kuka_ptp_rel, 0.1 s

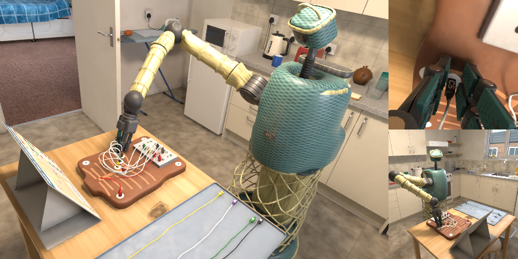R joints 139 58 21 111 -85 -46 35, 718 -443 62, 29 3 -96, -11 99 0, 19. Torso joints 514. Base. Camera 1241 535 846, -61 -60 -51, -75 65 12

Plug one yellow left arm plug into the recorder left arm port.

PTP_REL {A1 0.17, A2 0.04, A3 -0.04, A4 0.08, A5 0.03, A6 -0.09, A7 0.00}
GRIP(26.2)
